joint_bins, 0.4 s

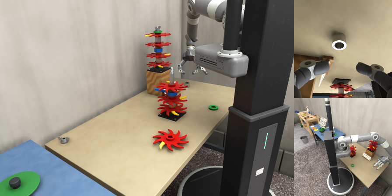R joints 6 75 -23 62 6 94 74, 610 -115 101, -39 33 -86, -72 -70 5, 50, tips 0 -38 160, 30 125 157, 0 36 162, -30 123 159. Torso joints 882. Base. Camera -684 760 601, 85 -35 -41, -40 -91 -6

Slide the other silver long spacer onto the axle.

133 143 129 107 127 134 130 85 128 128 128 128 128 128 128 128 128 128 128 128 128 128 128 128
